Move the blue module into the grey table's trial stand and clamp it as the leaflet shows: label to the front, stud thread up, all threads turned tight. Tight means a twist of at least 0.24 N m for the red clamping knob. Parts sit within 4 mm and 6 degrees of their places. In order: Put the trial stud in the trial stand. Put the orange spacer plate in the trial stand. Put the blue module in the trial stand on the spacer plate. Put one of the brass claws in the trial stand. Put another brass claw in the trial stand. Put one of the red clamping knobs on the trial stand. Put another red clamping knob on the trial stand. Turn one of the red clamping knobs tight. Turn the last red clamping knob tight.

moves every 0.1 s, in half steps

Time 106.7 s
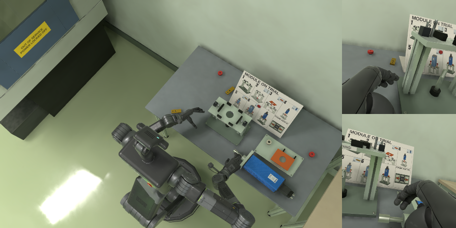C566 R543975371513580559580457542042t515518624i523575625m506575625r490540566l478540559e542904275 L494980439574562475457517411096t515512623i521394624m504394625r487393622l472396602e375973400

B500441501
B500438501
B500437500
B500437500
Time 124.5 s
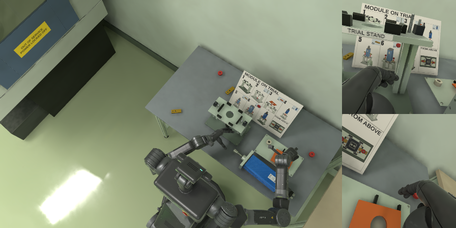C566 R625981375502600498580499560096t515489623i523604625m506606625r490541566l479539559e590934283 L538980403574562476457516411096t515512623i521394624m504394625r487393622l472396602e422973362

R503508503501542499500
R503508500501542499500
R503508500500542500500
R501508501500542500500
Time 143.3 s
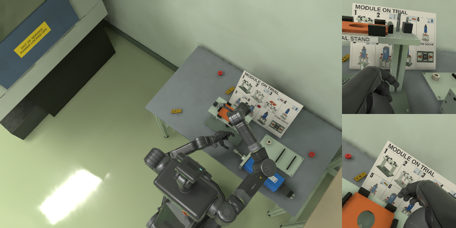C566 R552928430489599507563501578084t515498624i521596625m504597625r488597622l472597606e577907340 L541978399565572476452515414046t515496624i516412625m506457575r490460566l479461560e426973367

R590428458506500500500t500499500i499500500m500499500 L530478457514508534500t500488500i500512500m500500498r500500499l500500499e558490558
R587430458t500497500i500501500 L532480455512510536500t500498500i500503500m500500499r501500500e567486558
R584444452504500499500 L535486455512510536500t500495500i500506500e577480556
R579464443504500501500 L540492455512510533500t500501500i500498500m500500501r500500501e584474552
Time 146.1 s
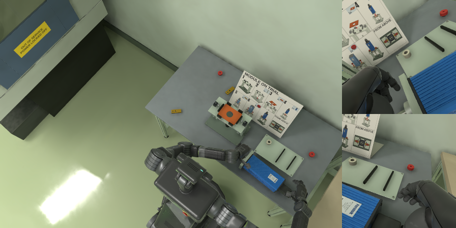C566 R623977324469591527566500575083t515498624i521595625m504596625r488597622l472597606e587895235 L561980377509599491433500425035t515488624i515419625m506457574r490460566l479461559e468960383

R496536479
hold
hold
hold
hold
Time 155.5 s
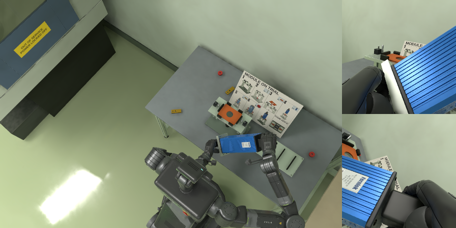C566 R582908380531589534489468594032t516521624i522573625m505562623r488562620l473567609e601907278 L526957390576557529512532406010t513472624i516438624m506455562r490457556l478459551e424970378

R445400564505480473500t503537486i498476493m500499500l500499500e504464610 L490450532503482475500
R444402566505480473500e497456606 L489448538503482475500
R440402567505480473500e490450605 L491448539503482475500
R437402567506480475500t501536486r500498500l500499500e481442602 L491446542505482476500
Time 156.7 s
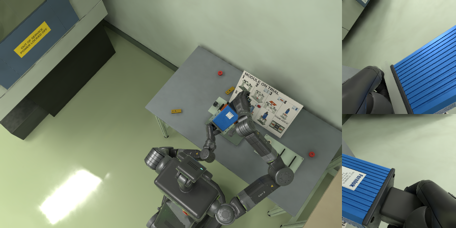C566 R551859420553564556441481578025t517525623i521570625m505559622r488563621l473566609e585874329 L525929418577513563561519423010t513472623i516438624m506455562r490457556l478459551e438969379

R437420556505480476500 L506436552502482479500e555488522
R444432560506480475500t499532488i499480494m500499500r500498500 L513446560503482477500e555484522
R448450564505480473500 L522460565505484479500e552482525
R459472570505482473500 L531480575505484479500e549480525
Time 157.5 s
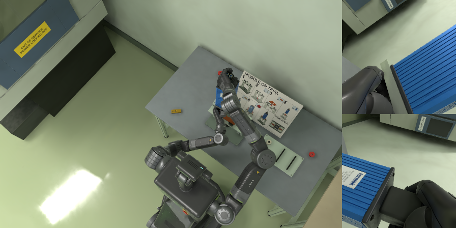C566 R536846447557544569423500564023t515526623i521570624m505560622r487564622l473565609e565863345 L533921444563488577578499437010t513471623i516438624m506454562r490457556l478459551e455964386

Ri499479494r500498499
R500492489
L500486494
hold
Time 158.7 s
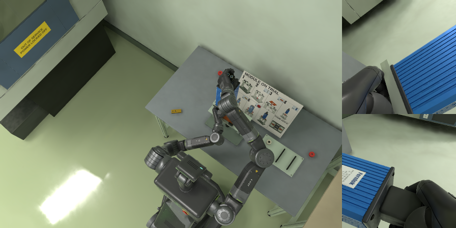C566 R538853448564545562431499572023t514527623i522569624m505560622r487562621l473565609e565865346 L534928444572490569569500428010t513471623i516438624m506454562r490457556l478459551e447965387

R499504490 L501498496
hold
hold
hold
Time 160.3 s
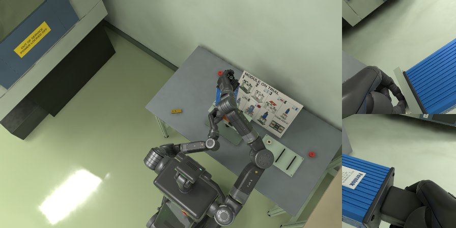C566 R538854447564545562431499573022t513527623i521570624m505559622r487562621l473565609e565866346 L527931436572491569569501427000t516457620i518448621m506456569r490459562l479460556e440968383

Lt499516504i497486504m500500502r500500502l500500502
Lt500516505m500499504r500499504l500500502
Rt504529489m500499500l500501500
R499498496 Lm500500502r500500502l500500502
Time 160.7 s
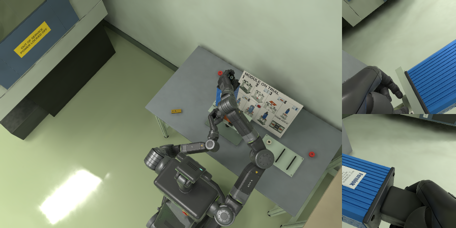C566 R538854447564546562431499573022t513527623i521570624m504559622r487562621l473565609e565866346 L527931435572491569569501428010t515471624i515436625m507455572r490459564l478461557e440968382

Lm500500502
Lr500501501
Rl500498500 L500496494m500501501r500501501
L500496492m500501501
hold
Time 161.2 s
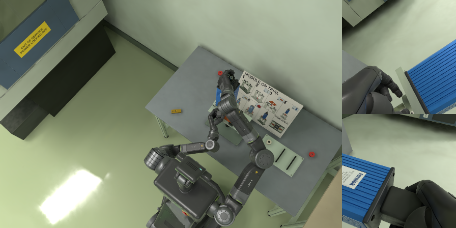C566 R538854447564545562431499573023t514527623i521570624m504560622r487562621l473564609e565866346 L527931435572491569569501428013t515473624i515434625m507456574r490460566l478461559e440968382

Rt505529489l500501500
hold
hold
R499496499 L499492499497492503500t500496500i500503500
R499492499 L496488499491484506500t500495500i501508500
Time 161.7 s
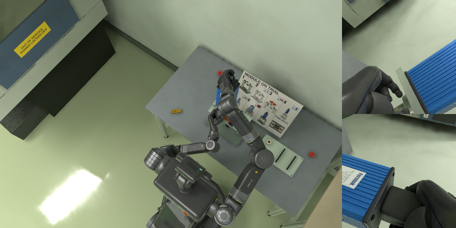C566 R538854447564545562431499573023t514527623i522570624m504559622r487562621l472565609e565866346 L527931435570493571571501430010t515471624i515435625m507457574r490460566l478461559e441968381

R496490499 L496482499489480505500t500495500i500504500e545498492
R497488497 L494482500490482507500t500495500i501505500
R496488496 L497480500494488506500t499495500i500503500
R497486494 L497482497t500499500i500501500
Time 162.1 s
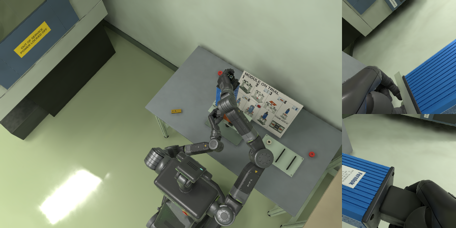C566 R538854448565545561431499573023t515527623i522569624m504559622r487562621l472565609e564866347 L526929435563500578578500437002t515465625i516441625m507457574r490460566l478461559e448968380

R497484494 L499484496t501490497i502510497m500500499r500500499l501500499
R496480493 L499482496501500499500t503479491i504522491m500500497r500500497l501500497
R497474491 L500474494t504471487i506529486
R499470487 L504468490m500500497r500500497
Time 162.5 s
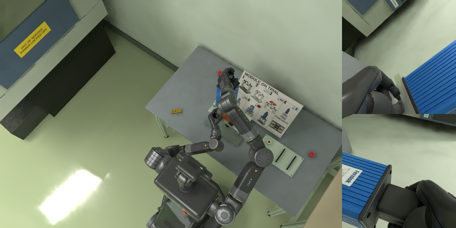C566 R538852449565545561431500573021t518528623i522569624m504559622r487562621l472565609e564865346 L526928436562502578578499438000t515455621i517447624m507456572r490460563l479461557e449968380

R506470480 L513464485t504481491m500500497r500500497l500500498
R513476473t500527490i498479494 L520466481t503483492i504522489m500500497l501499498
R523482469 L529466475503500500500t503485493i504520490m500500497r500500497l501499498
R527488471 L532472472t503488495i503518493m500500497r500500497l500499498
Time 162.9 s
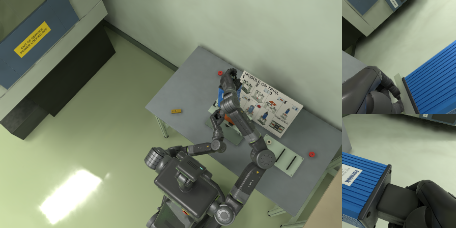C566 R542849445565545562431499573020t517529623i522569624m504559622r487562621l472565609e566864345 L529925433562501579579498438000t514455621i517446624m507456568r490460560l479460554e454967379

R526496472 L530480474t503490496i503515494m500500497l500500498
R519506476 L526490478t502492497i502513495m500500497r500499498l500500498e518494499
R509516483 L516500485t501495499i500510496m500500497r500499498l500499498e507496502
R502524490499500501500t500526490 L509508492t501498500i501507498e499500501
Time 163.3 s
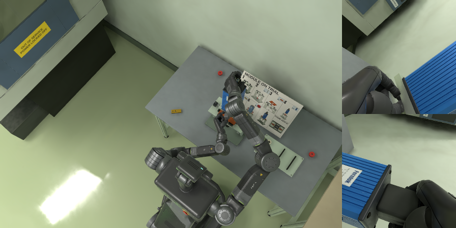C566 R546852442564545562431499573020t517529623i522569624m504559622r487562621l472565609e571866342 L533928429562501579579498438000t514456622i516446624m507456565r491459557l479459552e457967377

R500532497497500503500 L501514496501500501500t502500501i501504499m500499498r499499499e493504498
R503534503494500503500 L501516496500500503500t501501500i500503499m500499500r499498500e493504498
R506534509493500504500 L501514496497502506500t501502501i500502499m500500501r499499501l500500501e496502499
R510532513491500506500 L501512496496502507500t501503501m500501503r500500502l500501503e497502497
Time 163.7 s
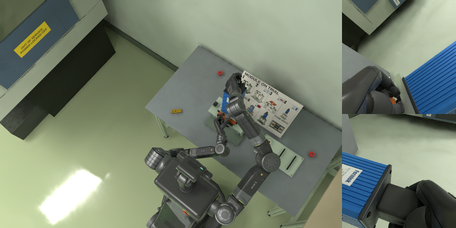C566 R548860445564548560431500573020t516529623i522569624m504559622r487562621l472565609e572870342 L534935429562505578578498438000t514458623i516444625m507456564r490458557l478459552e455968375

R511528514491500508500 L500508497496502507500t501503501i500502500m500501504r500501503e501500499
R511524514491500508500 L501504499496500507500t501503501i500502500m499500504r500501504l501501503e504498499
R510520513491498506500t499526490 L501500499496500507500i500502500m499500504l501501503e506498500
R508516511491498506500 L503496497496500504500r500500503e507498502
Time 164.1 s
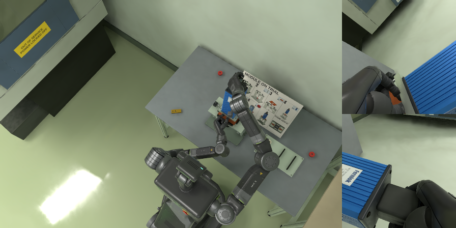C566 R551866449561554558431501572020t516529623i521569624m504559622r487562621l472565609e572873344 L534940429562511578579499438000t514460624i516441626m506456569r490459562l479460556e454968374

R504510507 L503492497499502504500t502502500m500500503l500501502
R501504501496500504500 L503488497500502503500i501503499r500500502
R497496497 Ll500500501
L500482497501500501500t502501501m500500501
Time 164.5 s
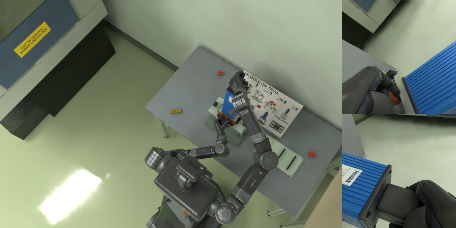C566 R553869450560557557431501572020t515529623i521569624m504559622r487562621l472565609e571874345 L534941429562514577578498438000t513461623i516441626m506456572r490459564l478461557e454968374

Lr500500501l501500501
Lt502498500i501506498
Lt502499500i501505499m500500499r500500499l500500499
R493490493 L500480497t502500500i501504499
R494494491499500501500 L499482496
R494498491497500503500 L497486494504500501500t502501500l501500500
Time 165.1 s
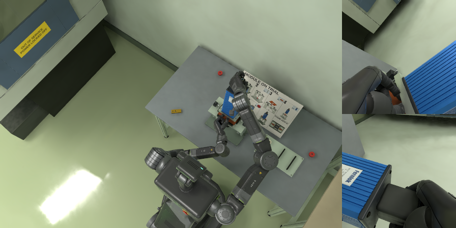C566 R553869451560557557431501572020t515529623i521569624m504559622r487562621l472565609e571875345 L534942429561515578579498438000t513461624i516441626m506456571r490459563l478461557e455968373

R496502490 L497488494r500500501
R496502490 L499490496i501503499m500500501l501500501
R494500491 L500488497504502501500l500500501
R494496491499500501500t499525490m500499499 L500486497
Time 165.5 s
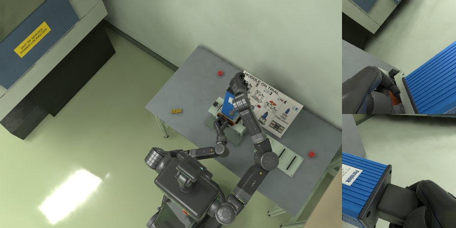C566 R553871450560558556431500573020t515529623i521569624m504559622r487562621l472565609e572876344 L533943429561516578579499438000t513461624i516441626m506456572r490459564l479461558e454969373

Lt502499500i501506499
Lt502496499i501508498m500500498r500500498l500500498
Li501509497m500500497r500500497
Lt502497500i501507498m500500497l501500498
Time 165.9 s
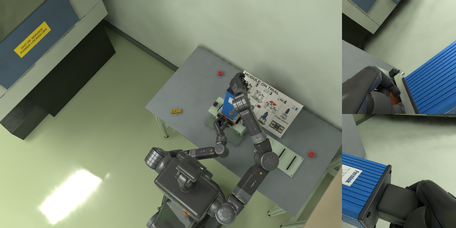C566 R553871450559558556431500573020t514529622i521569624m504558621r487562621l472565609e572876344 L533944429561516577578500438000t514459623i516443625m506456570r490459562l478461556e453969373

Lt502500500i501504499m500500497r500499498l500499498
R493490493 L501480496t502502500m500500499r500499500l500499499
R493492493 L501482496503500500500t502502500i501503499m500500501r500500501l500500501
R494496491499498501500 L501484496t502502501i501502499
R496498493 L503488497i500502499m500501502r500501502
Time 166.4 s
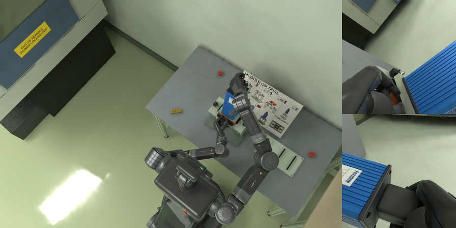C566 R553872450559558556431500572020t514529622i521569624m504558621r487562621l472565609e572877344 L533944429561516578579500438000t514460623i516442626m506456570r490459562l478460556e454969373

R500500497497498503500 L503486497501500501500t502499500i501505499r500500501
R501500501496500504500 L503486497500500503500i501506498m500500499r500500499l500500499
R506500506494500506500 L500482497499500504500i501506499r500499498
R507500510491500506500 L501482499497500506500t502500500i501505499
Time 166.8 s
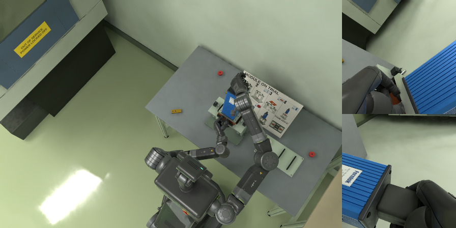C566 R555874452558560555431500572020t514529622i521569624m504558621r487562621l472565609e571877345 L534946429560519578579500439000t514460623i516442626m506456570r490459562l478460556e454969372

R510500513491498506500 L501480499497502506500i501504499
R507500513491498506500 L503480500497502506500t502501501i501504499r500500501l501500501
R507498507494498506500 L503480500499502504500i501503499m500500501
R501494501496498504500 L503480500500500503500t502501500r500501502
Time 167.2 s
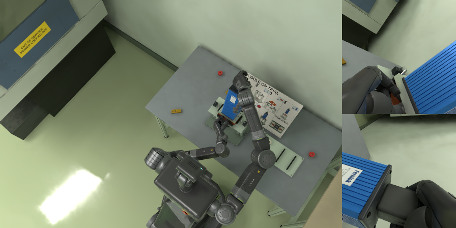C566 R557876455555565552431501572020t514529622i521569624m504558621r487562621l472565609e568877347 L533946429560524576579500438000t513461624i516442626m506456570r490459562l479461556e455969372

R499492499 Lt502501500m500500502l500500501
Ll500500501
L503480500503502500500m500500502r500500501l500500501
Rt501525491i498478493
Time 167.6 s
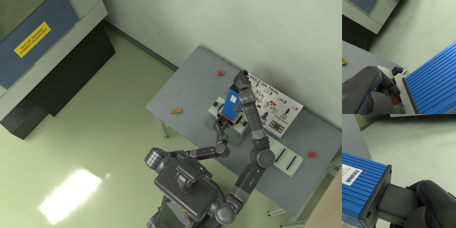C566 R558877456555566552431501572020t514529622i521569624m504558621r487562621l472565609e568877348 L533946429559525577579500439000t514461623i516442626m506456572r490460563l479461557e456969372

hold
R493488496 L501486499
R494488500500500500500 L497484491t501503501i500501500r500500501l500500501
R496486501 L489482483t502505501i500499500m500500502r500500502l500500502
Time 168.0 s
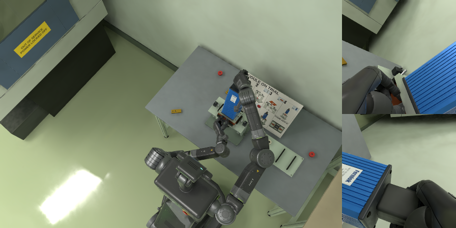C566 R558877457555566552431501572019t514529622i520569624m504558621r487562621l472565609e567877348 L533945428560525576579500438000t513462624i515441626m506456572r490460564l479461558e455969371

R496486501 L479476473
L467472466t502504500i500500499e486504497
R490486493i500480494 L460466464
R486486486503500497500 L454462470t501501500i500502499
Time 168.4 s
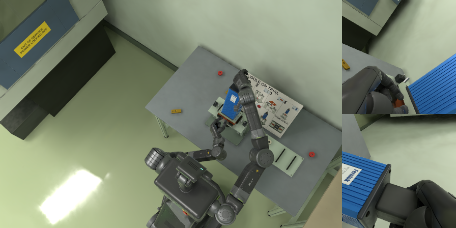C566 R558876457555565552431501572019t515529622i520568623m504558621r487562621l472565609e566876349 L527940422560524576578500438003t515466624i516441625m506456574r490460566l478461559e452970370

R483488480506500497500e517502489 L455468474e486504494
R478488474509500494500e524504482 L458470480e486504497
R474490467510500493500e527504479 L468476484e490502498
R471490464510500490500t502525491i500482495e524502482 L478484488
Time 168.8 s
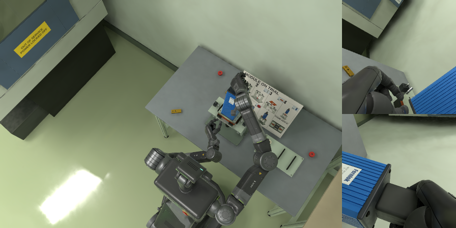C566 R554875452558558557430500572019t515529622i520568623m504558621r487562621l472565609e571878345 L520935419560524576578501438003t515467624i516441625m506456574r490460566l478461559e449971369

R469490463510502490500e523502481 Li500499500
R471492467510502493500
R475492471509502494500 L497496500
R481494477506500494500
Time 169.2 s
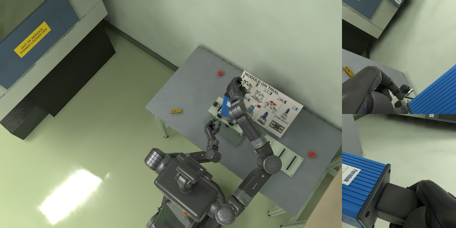C566 R549874446562549561430498572019t515530622i520568623m504558621r487562621l472565609e576880342 L519934418560524576578501438003t515467624i516440625m506456574r490460566l478461559e449971369

R482494481504502496500
R483496483503502497500
R485496484501502499500
R487496487501502499500
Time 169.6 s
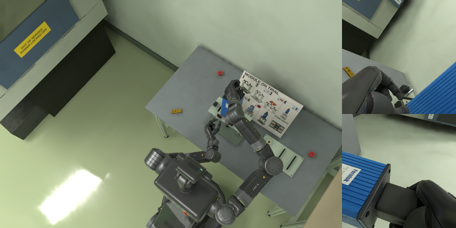C566 R547874443563545563430498571019t515530622i520568623m504558621r487562621l472565609e577881340 L519934418560524576579501438003t515467624i516440625m506456574r490460566l478461559e449971369

R490496490500502500500
hold
R496494499497502500500
Rt500525491m500500501
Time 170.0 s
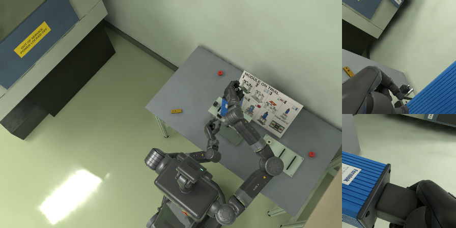C566 R547874442564544563430498572019t515530622i520568623m504558621r487562621l472565609e578881340 L519934419560524576579501438003t515467624i516440625m506456574r490460566l478461559e449971369

hold
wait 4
L496496501
Rt499525491i500481495m500499499
hold
